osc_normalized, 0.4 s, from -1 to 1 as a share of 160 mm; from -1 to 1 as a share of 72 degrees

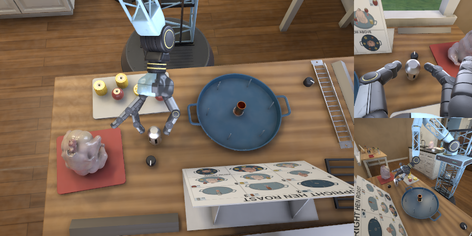R 777 -96 92, 81 -10 -57, -13 -99 0, 57, tips 0 -41 176, 30 122 159, 0 39 178, -30 122 159. Camera 1119 -74 949, -40 6 -92, 8 100 3

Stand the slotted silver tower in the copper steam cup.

[0.000, -0.002, -0.066, 0.000, 0.000, 0.000, 0.25, 0.000, 0.000, 0.000, 0.000, 0.000, 0.000, 0.000, 0.000, 0.000, 0.000, 0.000, 0.000]
